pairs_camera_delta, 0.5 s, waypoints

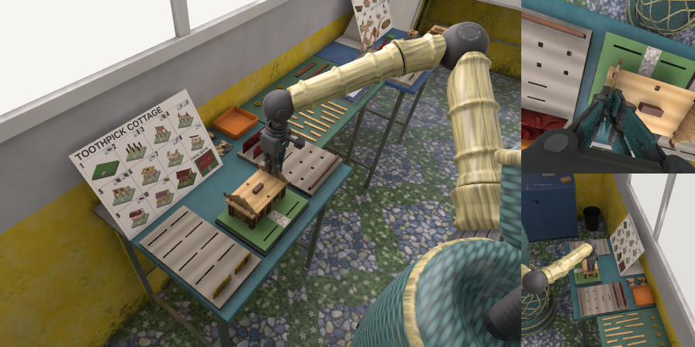R 40 -19 1059, -3 69 73, -60 56 -56, 4. Camera 890, 3 -69 -72

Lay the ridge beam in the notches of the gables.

position x=+1 y=-8 z=-7 grip=+13
